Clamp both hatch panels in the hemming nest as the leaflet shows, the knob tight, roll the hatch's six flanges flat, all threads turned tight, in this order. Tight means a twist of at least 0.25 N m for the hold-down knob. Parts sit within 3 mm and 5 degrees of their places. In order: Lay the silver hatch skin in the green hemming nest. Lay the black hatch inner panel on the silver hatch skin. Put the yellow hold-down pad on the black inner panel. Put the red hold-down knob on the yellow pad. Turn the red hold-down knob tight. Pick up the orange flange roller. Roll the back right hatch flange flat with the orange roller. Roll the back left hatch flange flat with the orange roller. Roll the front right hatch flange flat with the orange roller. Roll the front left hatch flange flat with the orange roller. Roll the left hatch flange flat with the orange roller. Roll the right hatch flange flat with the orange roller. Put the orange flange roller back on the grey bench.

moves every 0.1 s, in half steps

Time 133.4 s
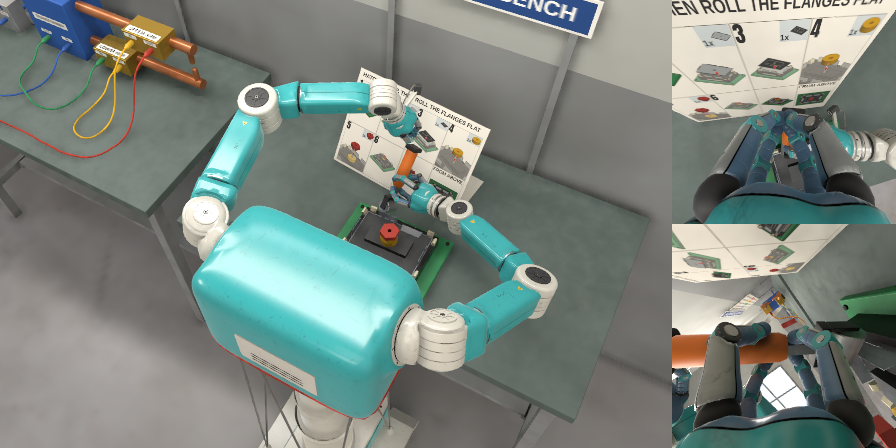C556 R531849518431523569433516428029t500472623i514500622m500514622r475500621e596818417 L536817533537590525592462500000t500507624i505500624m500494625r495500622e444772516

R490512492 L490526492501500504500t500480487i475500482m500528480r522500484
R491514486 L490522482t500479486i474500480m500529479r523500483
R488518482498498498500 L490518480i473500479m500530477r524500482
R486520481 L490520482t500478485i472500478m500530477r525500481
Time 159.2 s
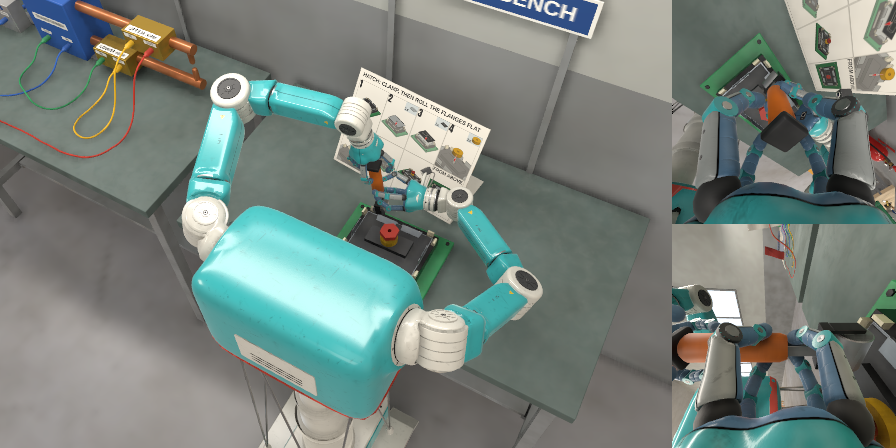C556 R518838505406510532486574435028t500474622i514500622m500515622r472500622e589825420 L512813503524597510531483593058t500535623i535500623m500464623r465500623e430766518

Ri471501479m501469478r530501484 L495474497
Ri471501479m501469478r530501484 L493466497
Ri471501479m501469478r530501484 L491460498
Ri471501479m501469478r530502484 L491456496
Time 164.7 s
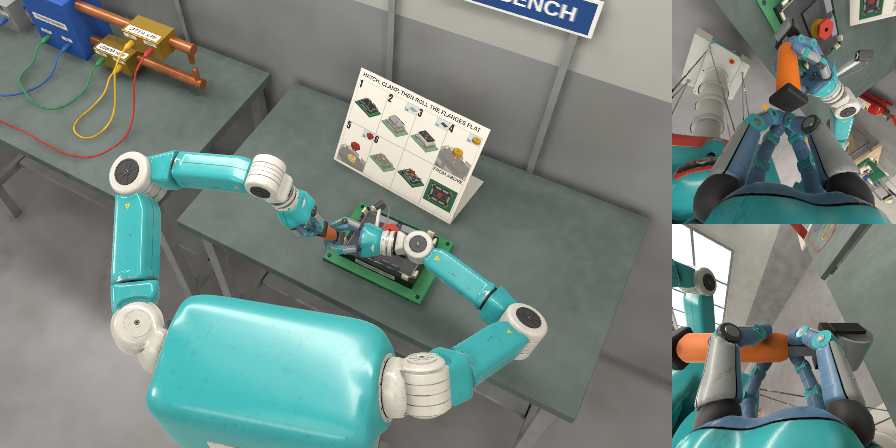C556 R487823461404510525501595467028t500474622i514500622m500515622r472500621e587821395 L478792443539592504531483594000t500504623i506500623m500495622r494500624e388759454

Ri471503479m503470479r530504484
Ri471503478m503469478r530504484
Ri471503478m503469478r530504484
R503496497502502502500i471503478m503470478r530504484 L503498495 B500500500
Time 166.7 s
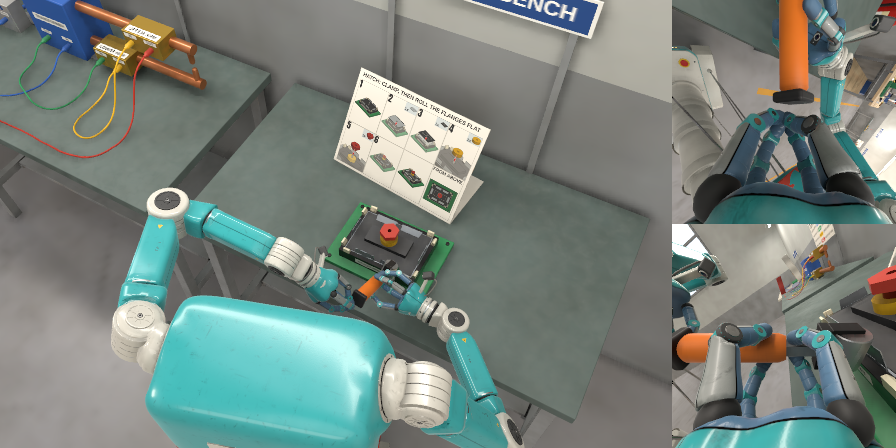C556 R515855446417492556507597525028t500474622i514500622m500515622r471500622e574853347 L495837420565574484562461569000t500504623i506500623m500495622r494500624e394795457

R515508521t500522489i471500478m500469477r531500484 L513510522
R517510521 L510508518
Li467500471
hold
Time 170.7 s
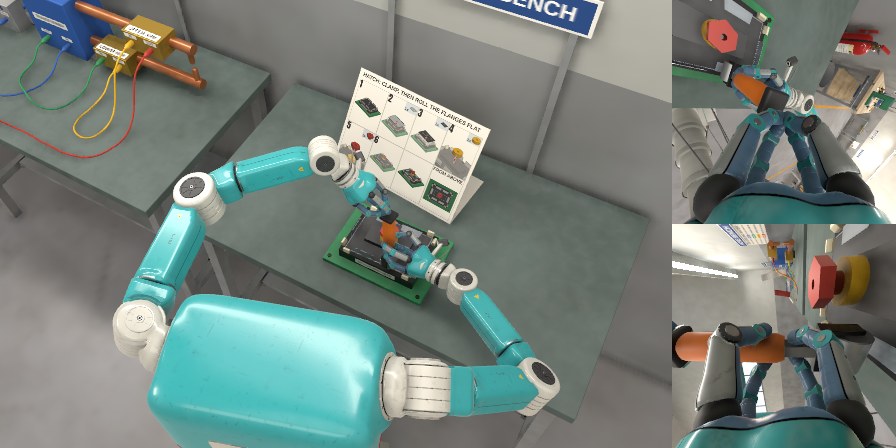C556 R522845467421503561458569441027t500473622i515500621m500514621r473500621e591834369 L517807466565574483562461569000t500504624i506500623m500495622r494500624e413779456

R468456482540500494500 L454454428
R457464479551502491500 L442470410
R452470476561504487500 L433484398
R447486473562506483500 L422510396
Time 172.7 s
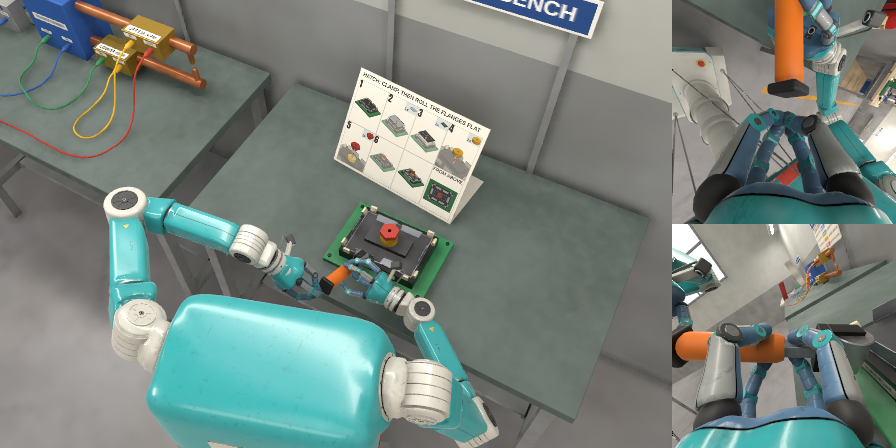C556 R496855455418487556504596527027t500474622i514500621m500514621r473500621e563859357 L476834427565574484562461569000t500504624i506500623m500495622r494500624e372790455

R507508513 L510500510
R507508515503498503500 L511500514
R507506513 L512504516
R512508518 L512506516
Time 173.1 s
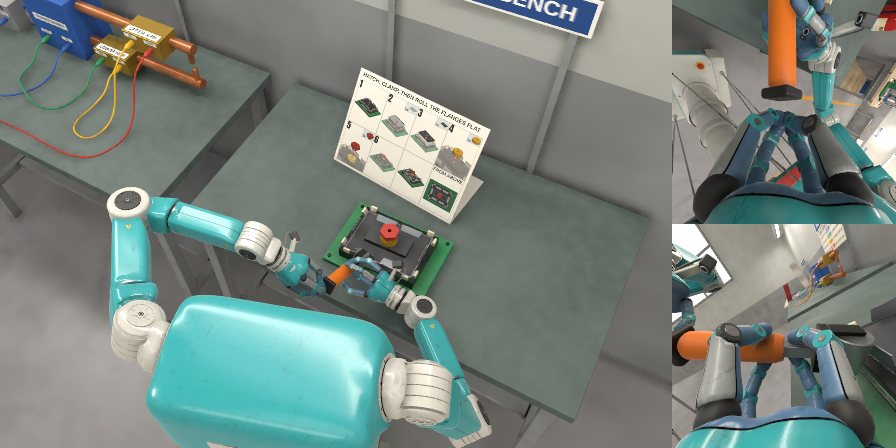C556 R497857457417483553500596530027t500473622i514500621m500514621r473500622e559860359 L479835430565574484562461568000t500504624i506500623m500495622r494500624e374791455

R514510519 L512508518
R516510519 L510508520
R516510519 L510508518
L510506516
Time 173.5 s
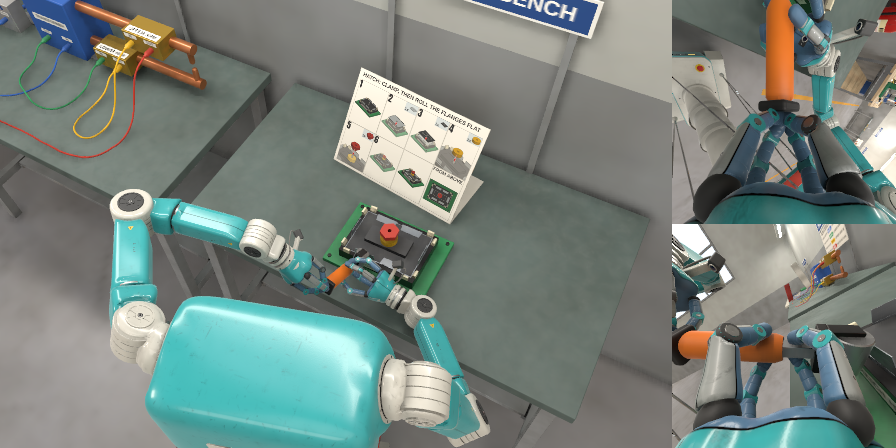C556 R497857457417483552500595530027t500473622i514500621m500514621r472500622e559860360 L480837432565574484562461568000t500504624i505500623m500495622r494500624e375792455

L508506519
L510508520
hold
Li468500472
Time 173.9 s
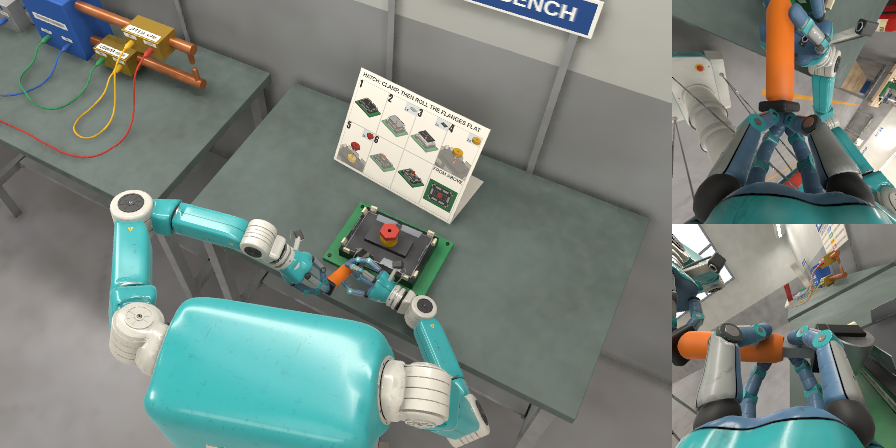C556 R497857457417483553500595531027t500474622i514500621m500514621r472500622e559860360 L480837432565574483562461568000t500504624i505500623m500495622r494500624e375793455

L509506523
hold
hold
R518510525 L511508522
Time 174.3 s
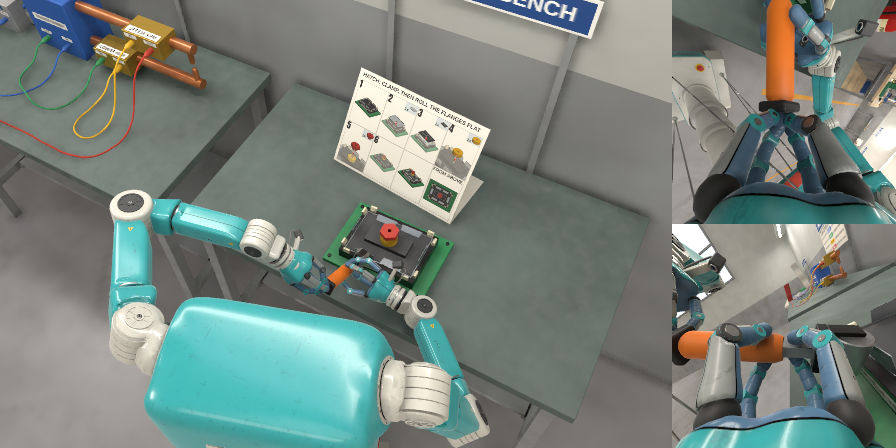C556 R497857457417483553500595531027t500474622i514500621m500514621r472500622e559860360 L480837432565574483562461568000t500504624i505500623m500495622r494500624e375793455

R518512529 L511508524
R519512533 L514510526
R520512535 L515512530
R522512536 L515512532
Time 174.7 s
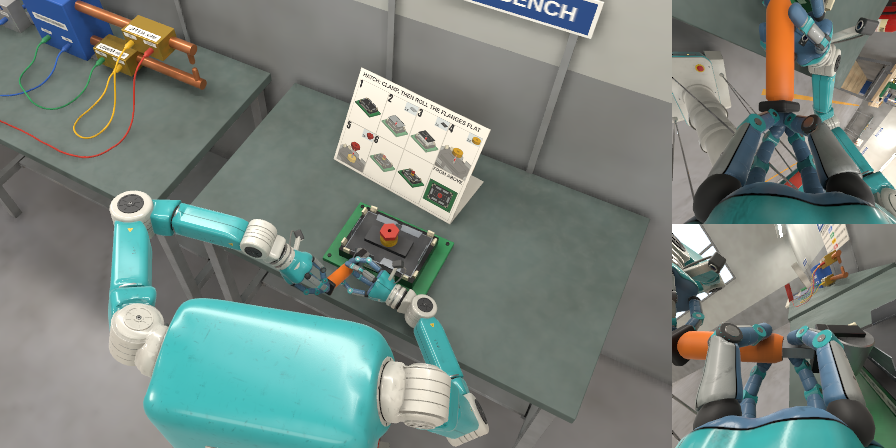C556 R497857457416483552500595531027t500474622i514500621m500514621r472500622e559860361 L481837432565574484562461568000t500504624i505500623m500495622r494500624e376793455

R520512537 L515512532
R520512535 L515510530
R520514535 L515510532
R519514539490506502500 L516504537
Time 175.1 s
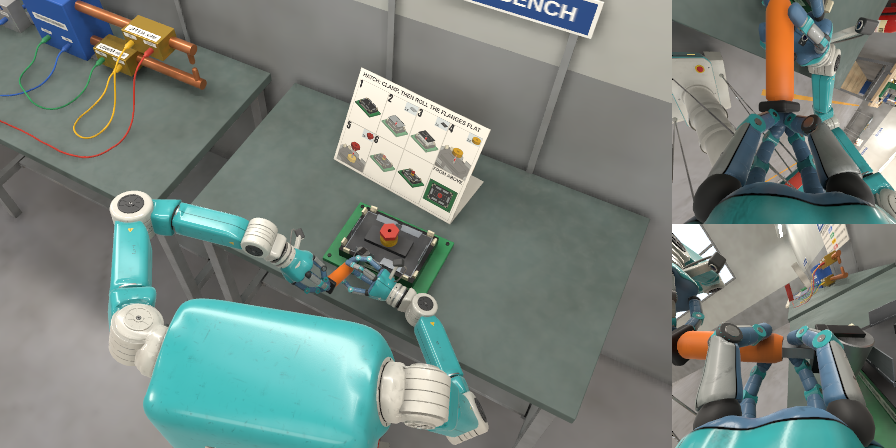C556 R497857458416483552500595531027t500474622i514500621m500514621r472500622e559860362 L481837433565574483562461568000t500504624i505500623m500495622r494500624e376793456

R519512543483506508500 L518494545
R520510547474506514500 L522480557
R522508546466508522500 L529466567
R520508545456510526500 L535460578
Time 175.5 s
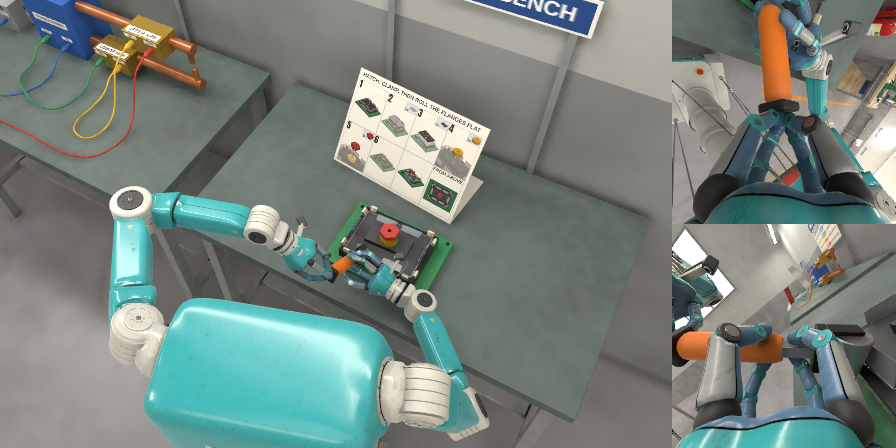C556 R498855462419481556490598518027t500474622i514500621m500514621r472500622e559859364 L483831439565574484562461568000t500504624i505500623m500495622r494500624e377789456

R518508545451510529500 L539458588
R518510545447510530500 L543464597
R519514543445510530500 L547474603
R515518540445508530500 L547488603
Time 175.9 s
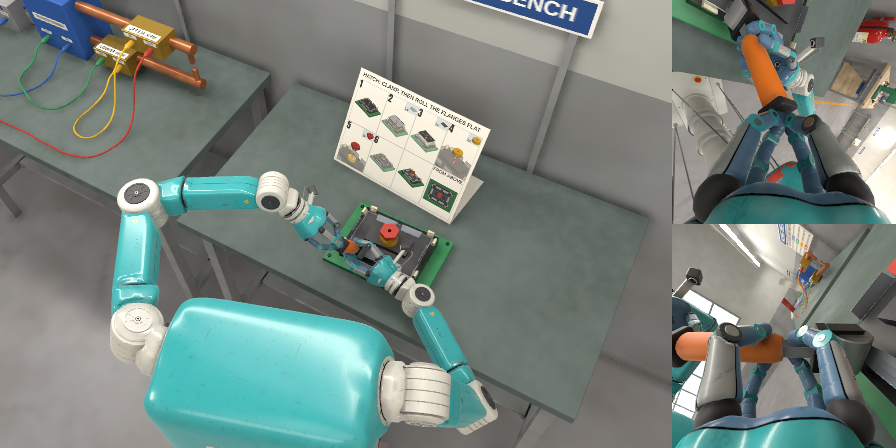C556 R500850469426484566468594487027t500473622i514500621m500514621r473500621e564856368 L490819454566574483562460568000t500504624i505500622m500495622r494500624e384784458

R512522538447508530500 L544500601
R509524533449508527500m500471480 L543512595
R506528527452506525500 L539522586i469500473
R503530522461504519500 L532532571
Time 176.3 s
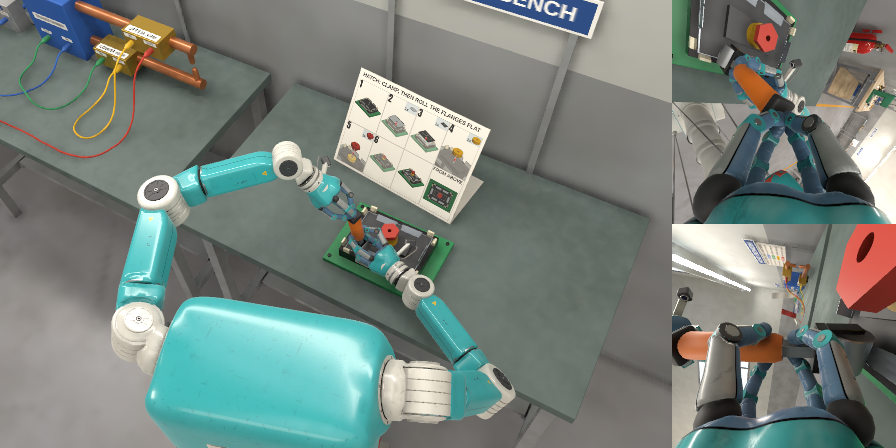C556 R503849475432492573451579463027t500473622i515500622m500513621r473500621e573849374 L497814470566573484561460568000t500505624i504500622m500495622r494500624e395784458

R497530515468504515500 L524536554499500504500
R493530506478502511500 L516538535
R492530500487500507500 L510538520
hold
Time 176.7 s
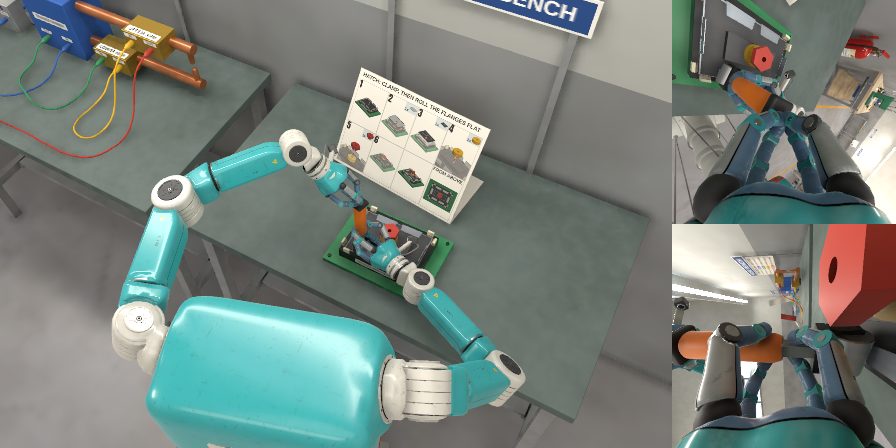C556 R505849479435499576443567452027t500473623i515500622m500513621r473500621e577844379 L502814479566573484561460568000t500505624i504500622m500495622r494500624e402784458

hold
R490530494495498503500
hold
hold
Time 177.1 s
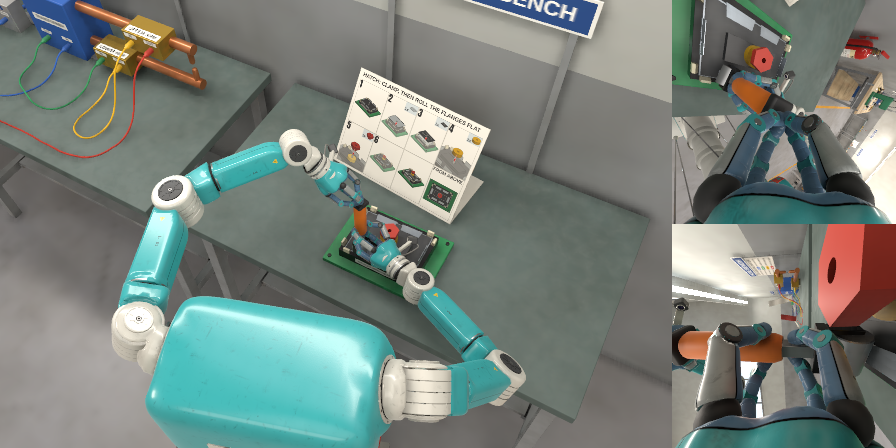C556 R505849479435499576443567452027t500473623i515500622m500514621r473500621e577844379 L502814479566573484561459568000t500505624i504500622m500495622r494500624e402784458

R489524494 L503524505
R490516494 L503508505
R490504492 L503484505499496504500
R490488492497500503500 L499460504499492504500
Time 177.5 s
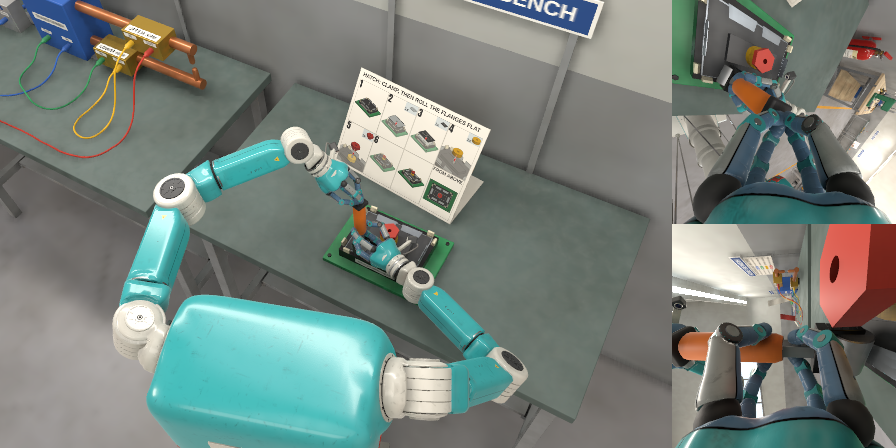C556 R504849479435500576444566451027t500474622i515500622m500514621r473500621e578843379 L502813480565575484561462569000t500505624i506500623m500495622r494500624e403782458

R489470496500504498500 L488440503499486504500i468500471
R487454505507510492500 L474440502499480506500m500530474
R479450517513520483500 L454448506500476508500
R473458526517528476500e486482548 L435458512497472507500
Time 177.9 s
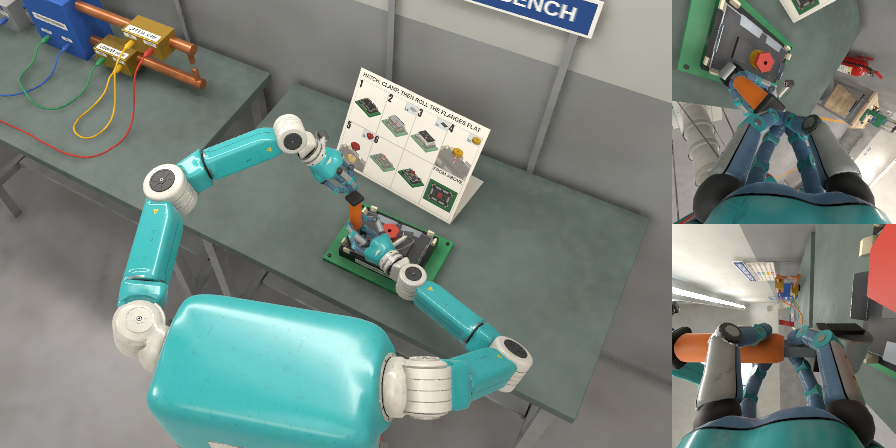C556 R501842481441502581444572458027t500474622i515500622m500514621r473500621e581837385 L497802482563578492553465577000t500504624i506500623m500495622r494500624e398773458

R464464534524534468500e460498554 L418468518497470507500
R457474538525540462500e439508558 L407478522499468506500
R453482541522542459500e428504565 L401492534499468506500
R455496540513538456500e424500563 L403512545499470504500
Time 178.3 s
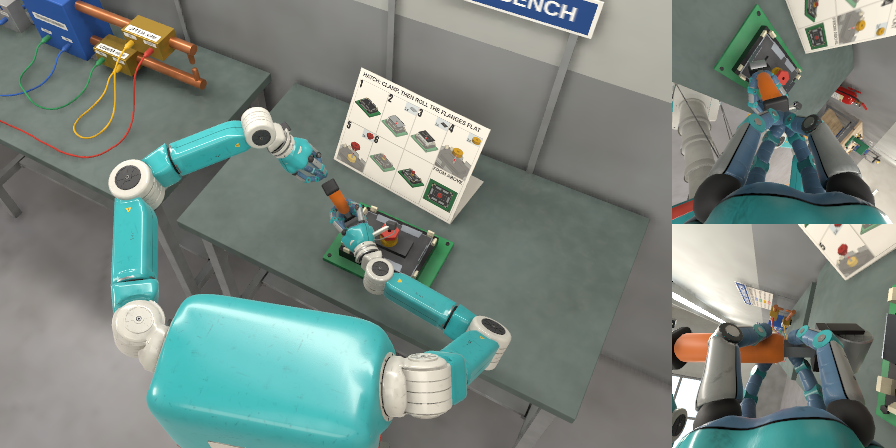C556 R494837490466500594459590485027t500474622i515500622m500514621r473500621e569838398 L477798488559580506535468588000t500504624i506500623m500495622r494500624e381768456

R459512537499536455500m500470478e423490561 L409536562499474504500
R462526535486534456500 L416558575499478504500
R464540534474532456500 L430582583500484502500
R468550531464530457500 L442602584500490500500
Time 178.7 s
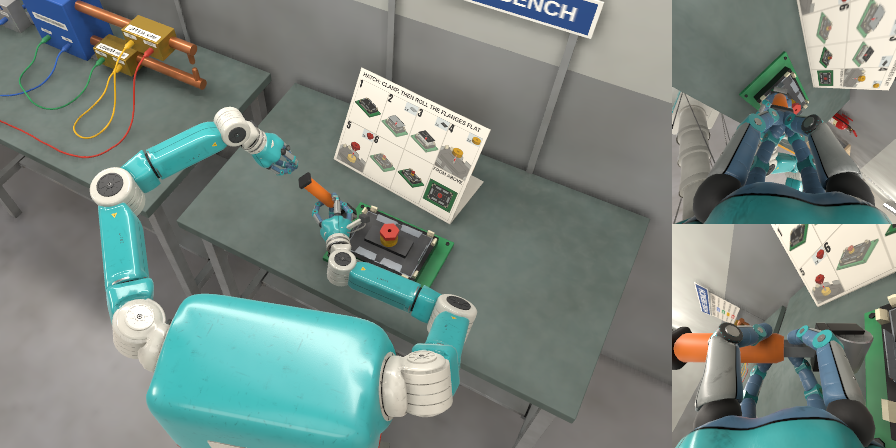C556 R486844499493515599487598484027t500474622i515500622m500514621r473500621e551835410 L459810504556582515521469593000t500504624i506500623m500495622r494500624e371774454

R471548525465526460500 L459604574
R476538520471520467500 L473590557
R482524512479514478500 L489564533
R489514506487510486500 L497542517
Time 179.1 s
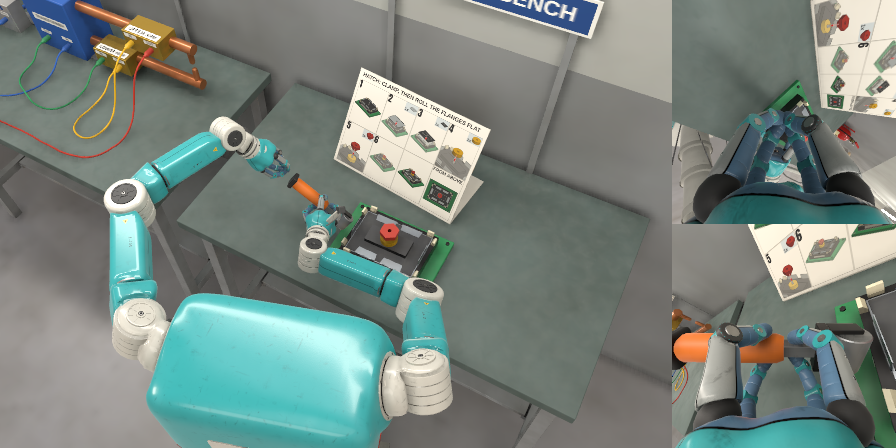C556 R482854504515536592506593463027t500474622i514500622m500514621r473500621e535830417 L453830518556582515519470594000t500504624i506500623m500495622r494500624e375786456

R496504501494506493500 L499520506
R500498498
hold
hold
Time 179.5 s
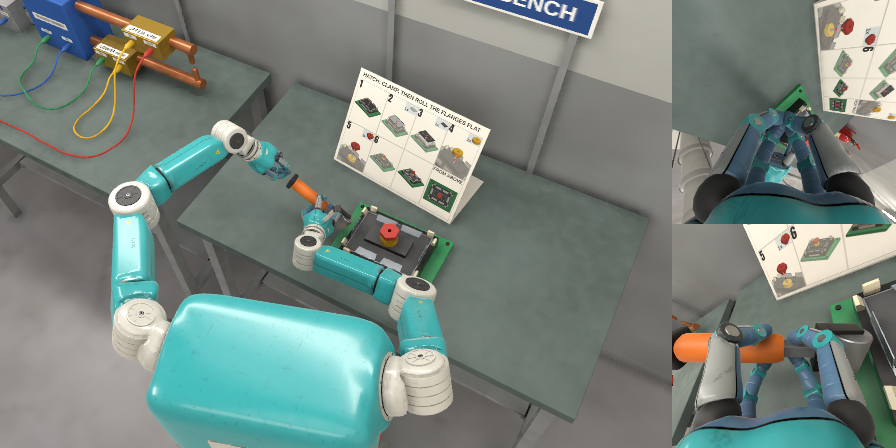C556 R481855505518538591508591460027t500474622i514500622m500514621r473500621e532829418 L453834519556582515519470593000t500504624i506500623m500495622r494500624e376787456

hold
R500494498500500498500
R502496498i470501478m500469477r529501485 L502498498
R503496495500502498500 L503498495
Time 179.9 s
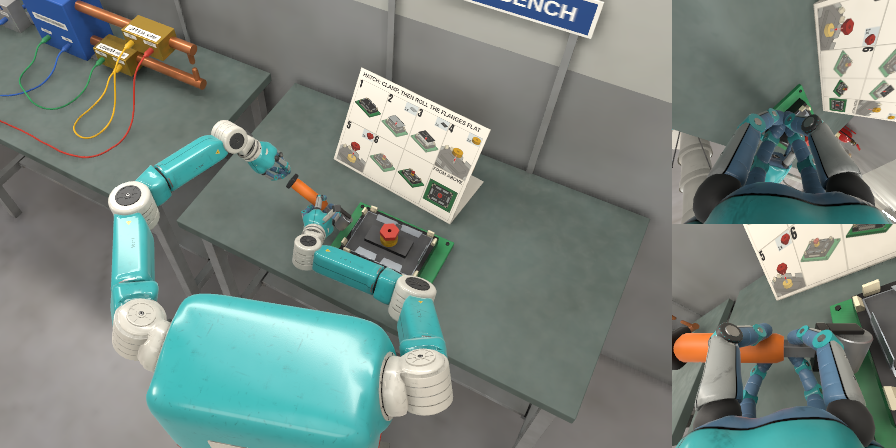C556 R481855505519538591509591460027t500474622i514500622m500514621r473500621e532829418 L453834519555582516518470593000t500504624i506500623m500495622r494500624e376787456

R507498494i470501478r529501485 L505500493
R511498494497504497500i470501478r529501485 L506500490
R515502493i470501478r529501485 L510502488
R516504490499504496500i470501478r529502485 L512504487
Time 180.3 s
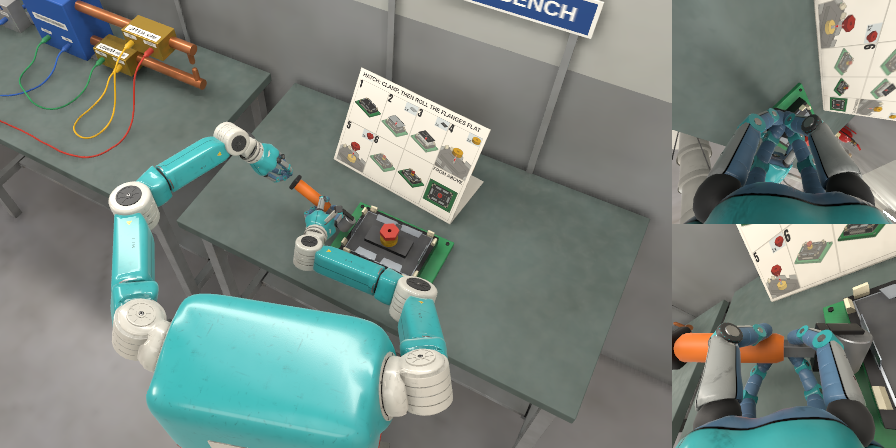C556 R484856504521539590509590458027t500474622i514500622m500514621r473500621e532830418 L455834518555582516518470593000t500504624i506500623m500495622r494500624e376788456

R518506488i470501479r529502485 L513506485
R520506488i470501478r529502485 L515506484
R524510489498504498500i470502478r529502485 L517506486
R526512488i470502478r529502485 L518506488
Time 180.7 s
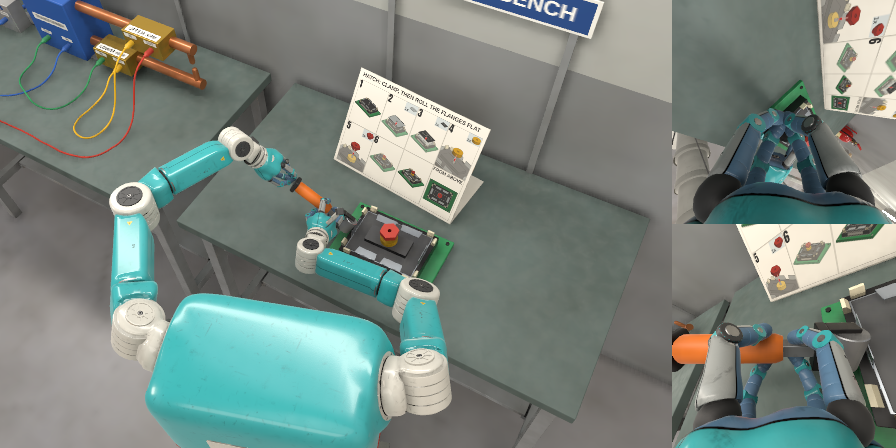C556 R484857503521538590510591459027t500474622i514500622m500514621r473500621e534830417 L457836515556582516518470594000t500504624i506500623m500495622r494500624e376788456

R528512490m500470479 L516506488
L519506486
L523506485
L525508484
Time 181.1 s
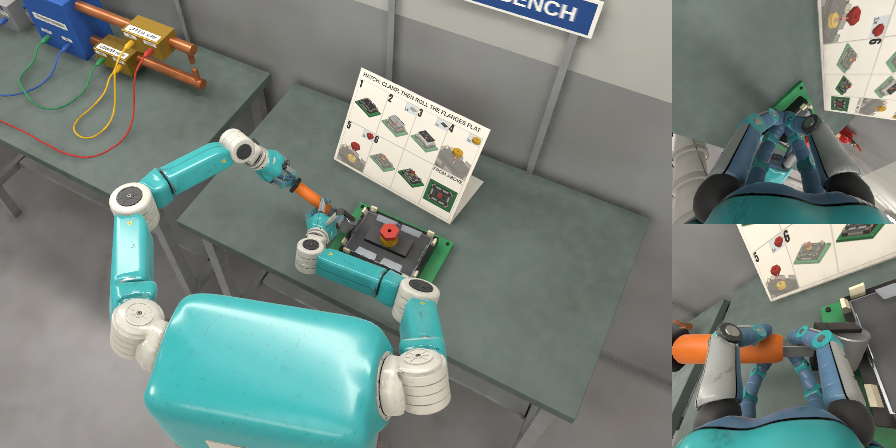C556 R484857503521538590511591459027t500474622i514500622m500514622r473500621e534830417 L458837515555582517517469594000t500505624i506500623m500495622r495500624e377788456

hold
L525508484r534500469
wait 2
R530510489 L527508482
R532510489
R536510488 L531512481
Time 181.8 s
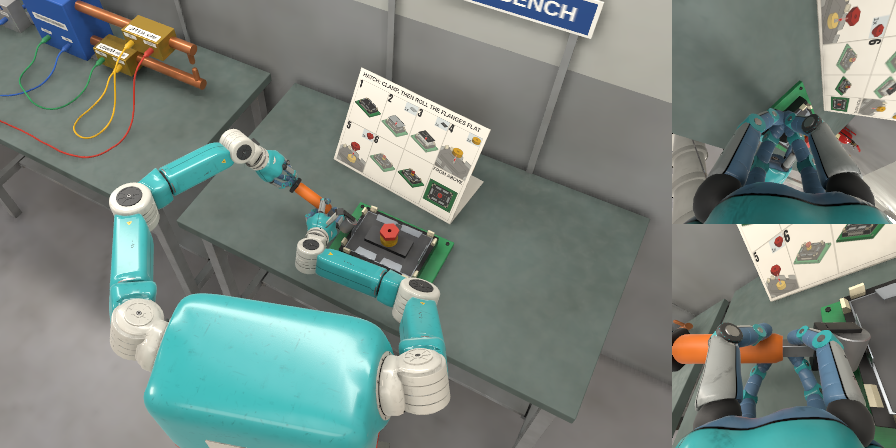C556 R484857503521538590511591459027t500474622i514500622m500514622r473500621e535830417 L458837515556581517517469594000t500505624i505500623m500495622r496500623e377789456

R538510488 L533514481
R540510487 L534514478498504502500
R540510487 L534512478
R540512485 L534512478
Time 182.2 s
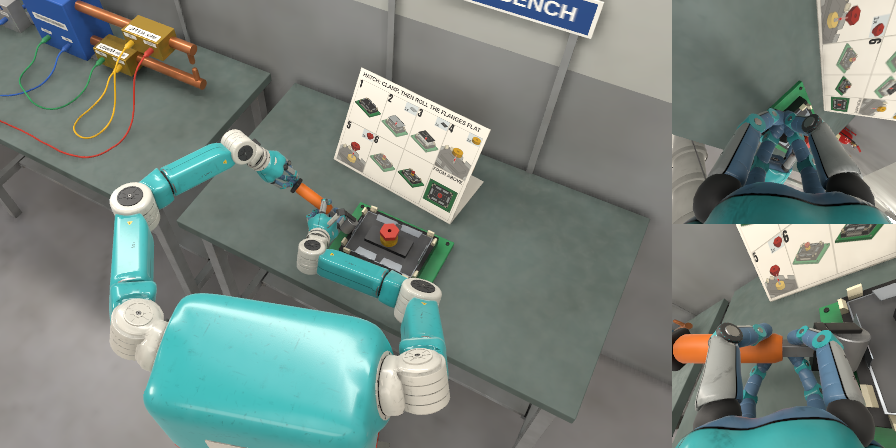C556 R485857502521538590511591459027t500474622i514500622m500514622r472500622e536831417 L459837515555582517517469593000t500505624i505500623m500495622r496500623e377788456

R540512485 L534510478
R542510487501508506500 L538504477
R545510488504508511500 L544494476
R549508490510508520500 L555478472
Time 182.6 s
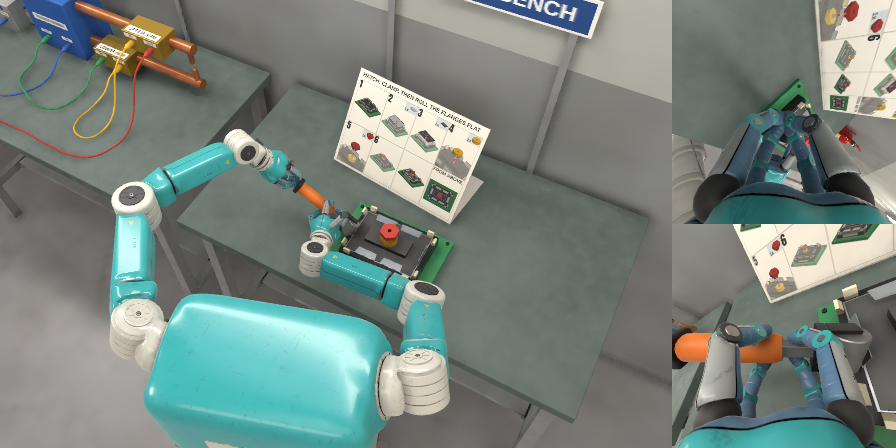C556 R486856501519536591507592462027t500474622i514500622m500514622r472500622e538832416 L461836514555582517517469593000t500505624i505500623m500495622r496500623e378788457

R551506489515508532500 L567464467r534500470
R557506488521508541500 L578458461
R559508487524510544500 L587458457
R556510486524510546500 L592466454
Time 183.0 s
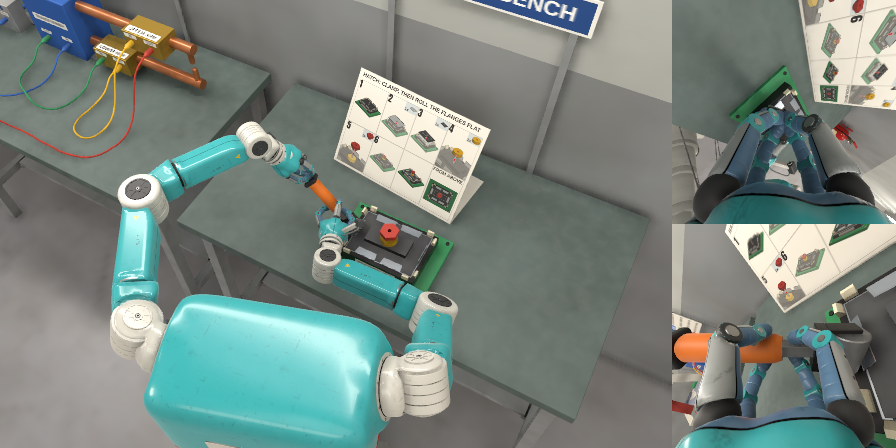C556 R491853500514526596485596476027t500474622i514500622m500514622r472500622e545837410 L470826510555582517517468593000t500505624i505500623m500495622r496500623e385781458

R557514488523510548500 L596474453498502500500
R555520490523508548500 L598486452
R551522491523508548500 L595496455r534500470e567484500
R545526490520508545500 L589508456i468500472
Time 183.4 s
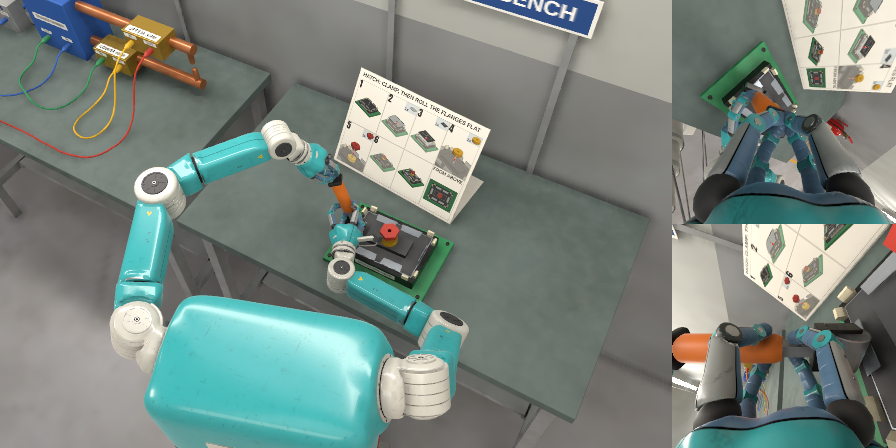C556 R499850497511507599448586499027t500474622i514500622m500514622r473500621e550843402 L489816501556581517517468593000t500505624i505500622m500495622r495500624e396776458

R541528493517508539500 L580518462r535500469
R533530493511506532500 L565526470
R526530498508504527500 L553530478i469500473
R521530502502504518500 L534532489
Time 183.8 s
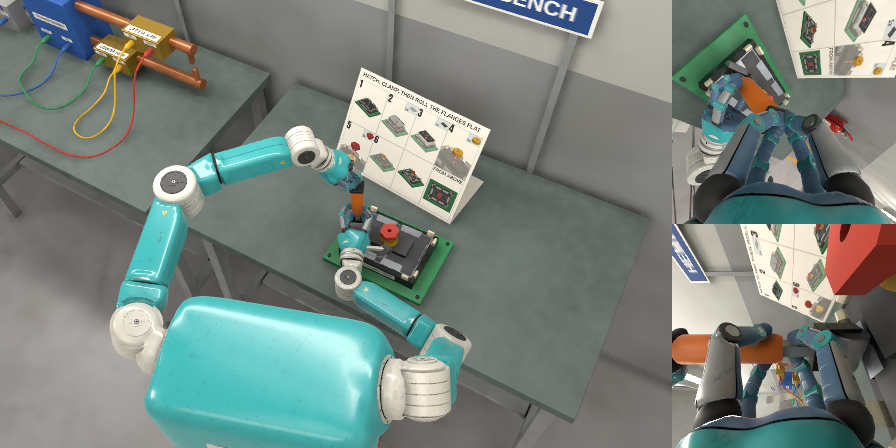C556 R504850495513496599429569512027t500474622i514500622m500514622r473500621e551848396 L502814494556581517518468593000t500505624i505500622m500495622r495500624e406774457

L519534494i469500473
R510530506495502503500
hold
hold
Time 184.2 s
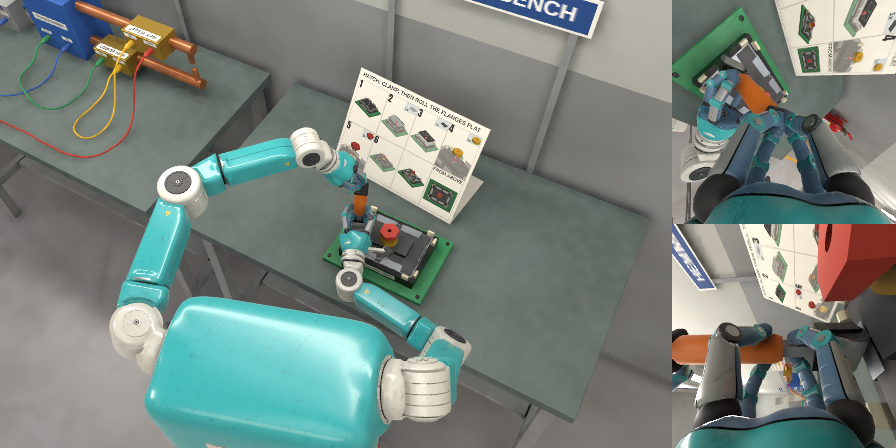C556 R505850495514494599427566514027t500474622i514500622m500514622r473500621e551848396 L503814493556581517518468593000t500505624i505500622m500495622r495500624e407774457

hold
R508534507 L505536503
R508538507
L505538503
R508540507
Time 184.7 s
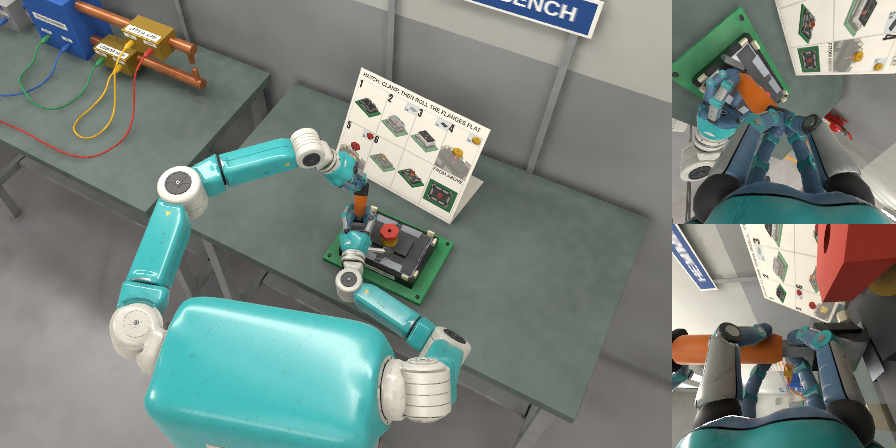C556 R505850495514493599427566515027t500474622i514500622m500514622r473500621e550848396 L504814493556581517518468593000t500505624i505500622m500495622r495500624e408774457

hold
hold
R508534507 L505530505
R508526507 L505518505
R507514505 L507498505
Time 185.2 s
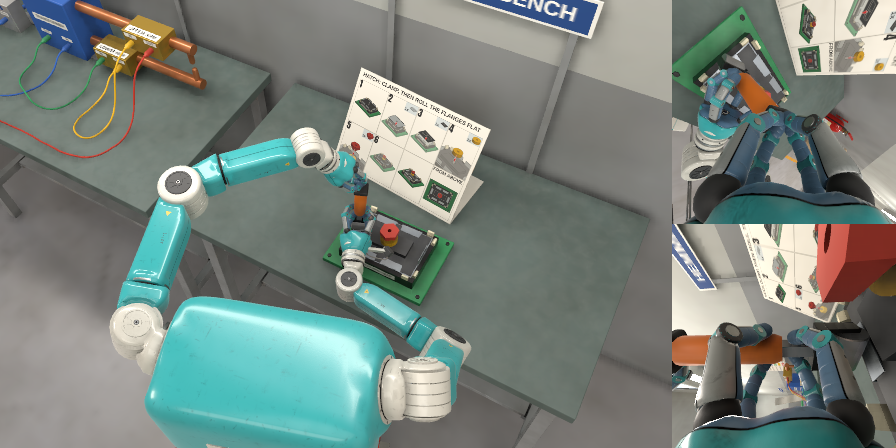C556 R505850495514494599427566514027t500474622i514500622m500514622r473500621e551848396 L504814493556581517518469593000t500505624i505500622m500495622r495500624e408773456

R507502505 L505476503499500504500
R502486500497504497500 L495458497503500505500
R495472497505506493500 L483452487506500507500i468500472
R481460496516508486500 L464458477506500509500
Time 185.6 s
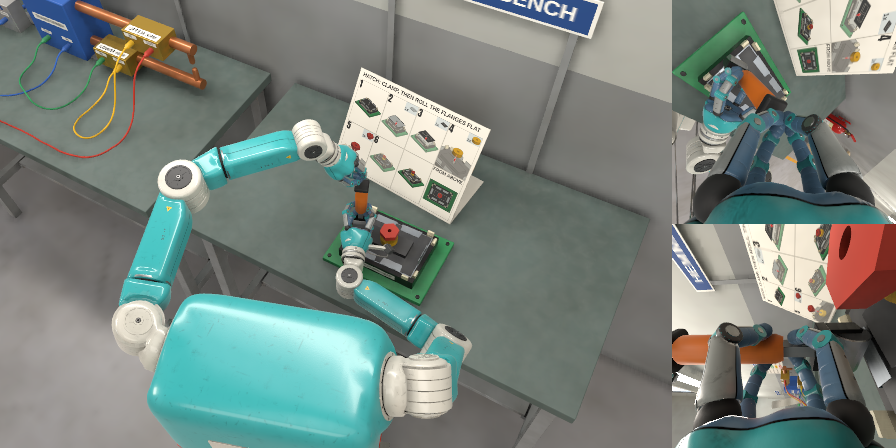C556 R505848496516494599429568515027t500474622i514500622m500514622r473500621e550848397 L503808492552584517520468593000t500505624i505500623m500495622r495500624e408768456

R474460493522512481500 L450466468506500509500
R468466482530510479500 L444474449506500511500
R465466469533508483500 L446476430507500513500
R467468452531502493500e487504499 L463476412507502515500
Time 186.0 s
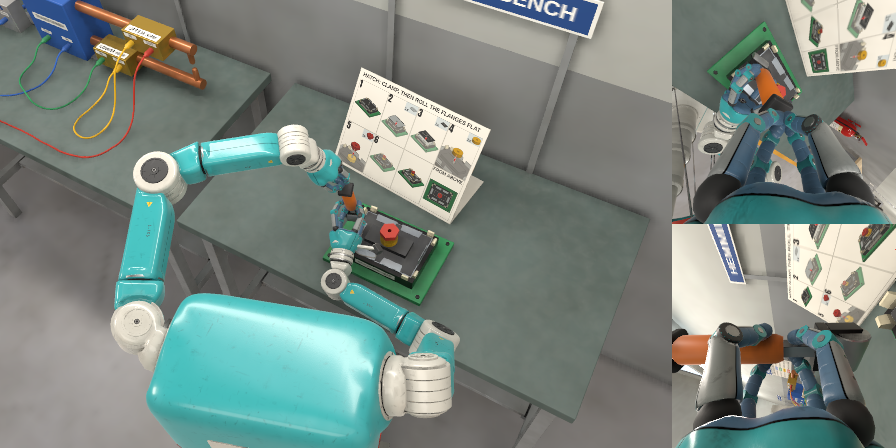C556 R499840493521472594441573535027t500474622i514500622m500514622r473500621e544848399 L491802482545586522523465591000t500505624i505500623m500495622r495500624e397760455

R472468436528492504500e504508489 L481478400507502515500
R475474423520480518500e521516473 L504480397507500515500
R476482415511472530500e528520461 L524486403507500515500
R473494420499464541500e528520459 L535500423507500515500
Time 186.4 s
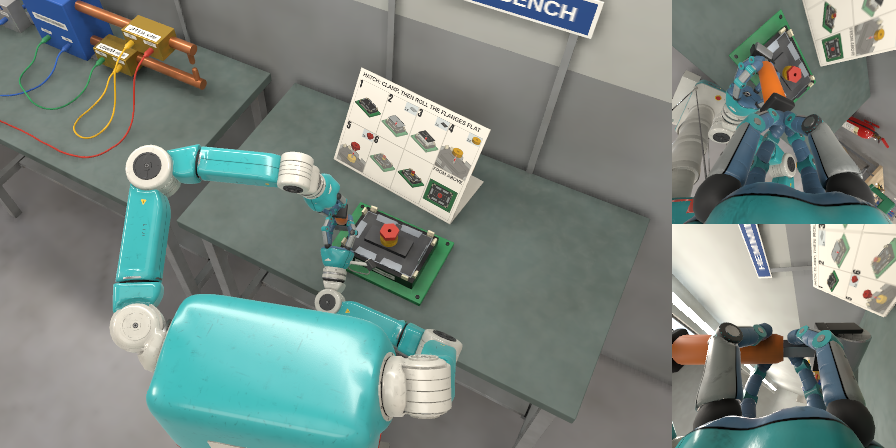C556 R492835478513461591428559536027t500474622i514500622m500514622r473500621e547851394 L491799461536589527527463589000t500505624i505500623m500495622r495500624e400750451

R470506435489460545500 L539512453507500515500
R468512454479460547500 L536522488505500513500
R469514468473464547500 L532530514504500511500
R471514482472470541500 L522532528506502509500
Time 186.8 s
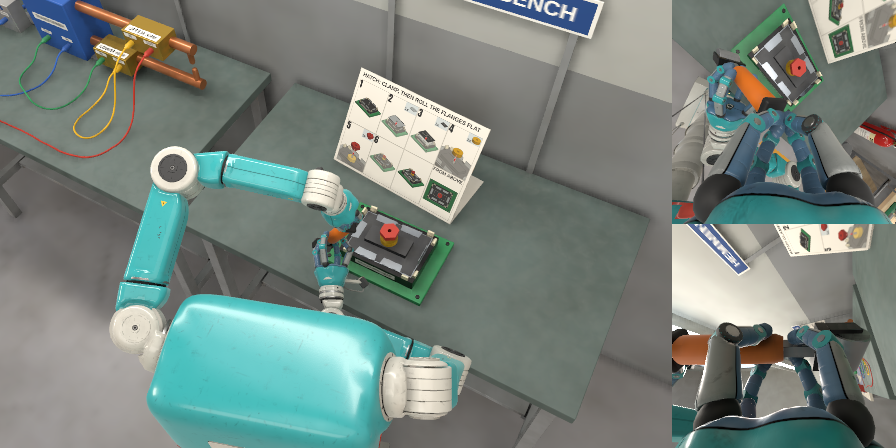C556 R485839467498476597405532506027t500474622i515500622m500514622r473500621e551854386 L499804457526591531531462587000t500505624i505500623m500495622r495500624e412750449

R476510491474476532500 L515530534506502509500
R481506496480484521500 L508522529
R487500497486490513500 L504516518501500504500
R493498497493494508500 L501506506
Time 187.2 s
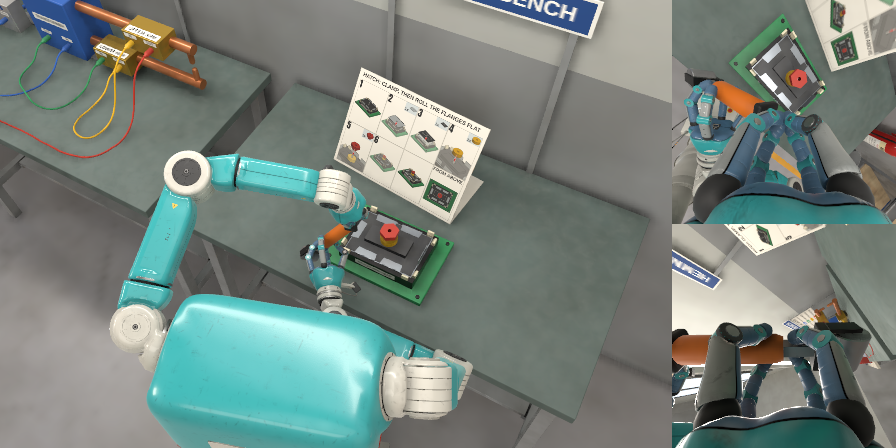C556 R481842466489490599402515491027t500474622i515500622m500514622r473500621e551855384 L501809463523592533533461586000t500505624i505500623m500495622r495500624e417754449

L500498500
L500496498
hold
hold
hold
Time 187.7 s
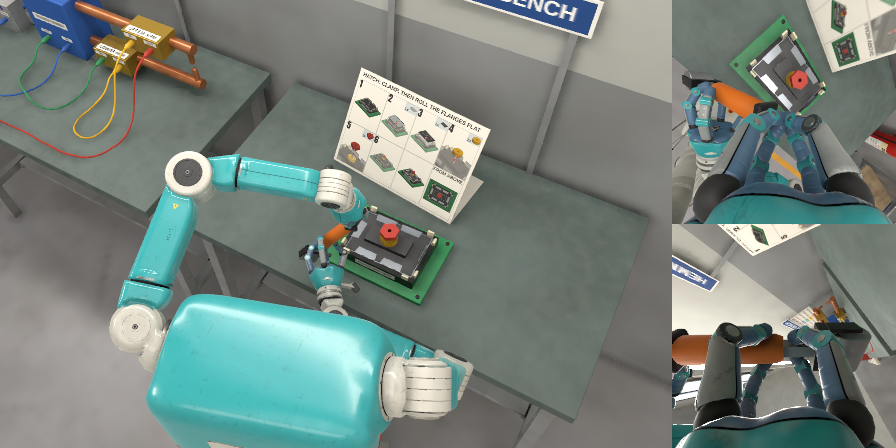C556 R480842466487491599401512489027t500474622i515500622m500514622r473500621e552855384 L501810464522592533534461586000t500505624i505500623m500495622r495500624e417754449

B500500497
B499500490
B497500477
L501496494502500500500 B495500465
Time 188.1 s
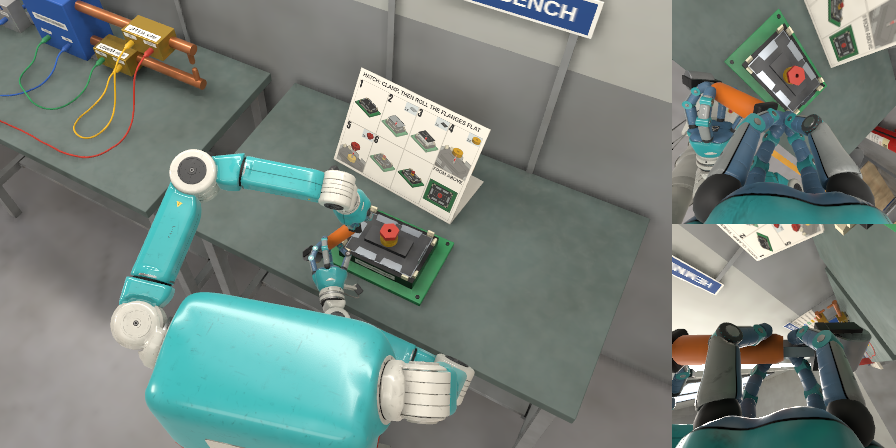C556 R484842464492491599401512493027t500474622i515500622m500514622r473500621e552855381 L504810462524592532537461584000t500505624i505500623m500495622r495500624e419754450

B493499454
R502496498 B492497445
R502496500 L502498500 B492496436
B491495427
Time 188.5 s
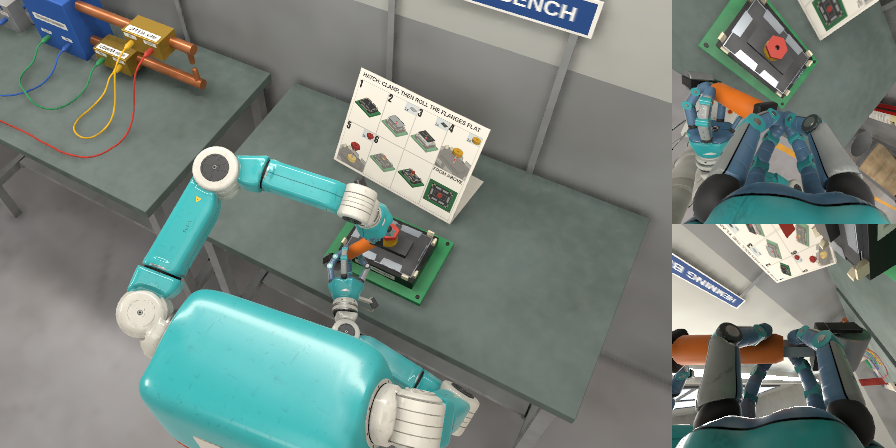C556 R496842457505491600401512506027t500474622i515500622m500514622r473500621e552855365 L516810452528592529548461579000t500505624i505500623m500495622r495500624e431754452

B490493421
B489490416
R500496498500502500500 B489488412
L500498498 B489486409
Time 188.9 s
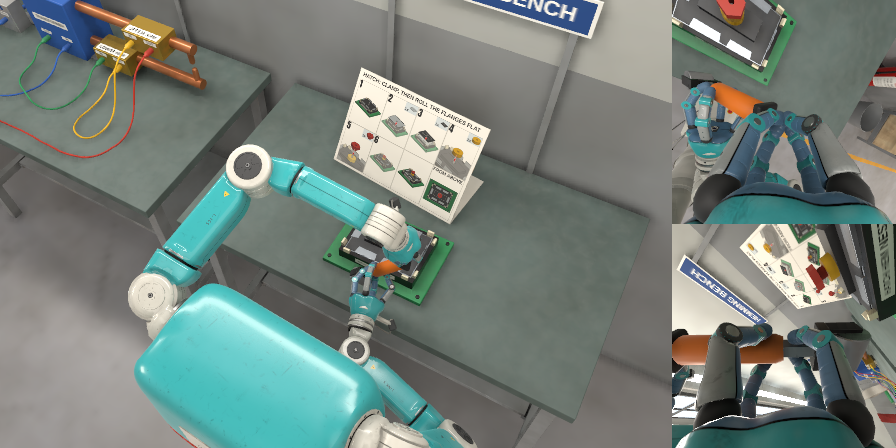C556 R513842445526491596404512526027t500474622i515500622m500514622r473500621e548855343 L531810436533592523563461567000t500505624i505500623m500495622r495500624e448754453

B489484411
R502494500 B490481415
B491479419
L502498500 B493477428
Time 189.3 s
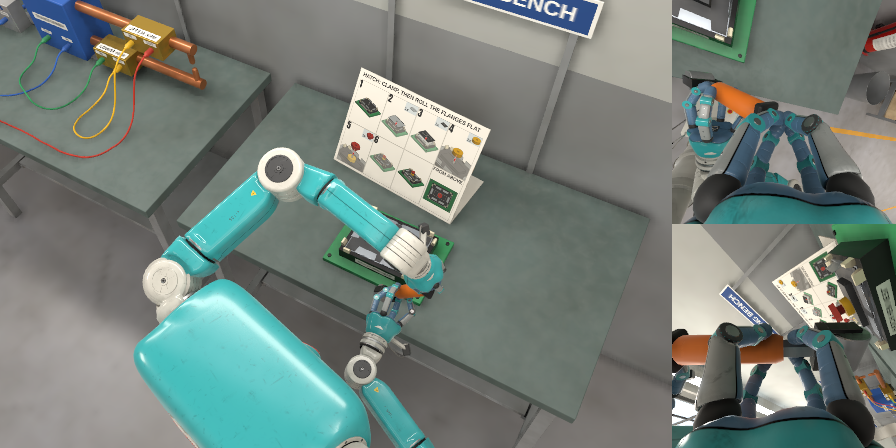C556 R526842429544491589412513545027t500474622i515500622m500514622r473500621e541855323 L543810417537592516575461553000t500505624i505500623m500495622r495500624e464754451

B494475434
R498496500 B497474445
R496494501 B500472454
B502471473
